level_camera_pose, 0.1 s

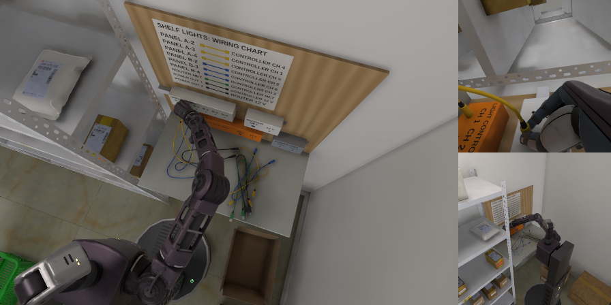R -177 906 507, 9 77 63, -90 -21 38, 1, tips 13 29 104, 14 47 106, 5 38 53, -8 36 47, -18 35 43. Base. Camera 1977, 1 94 33, 100 -1 0
R456727377509577563410479538001t500500500i500500500m500500500r500500500l500500500 B500500500

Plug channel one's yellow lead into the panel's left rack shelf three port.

R456727377509577563410479538000t503514495i502486495m500499500
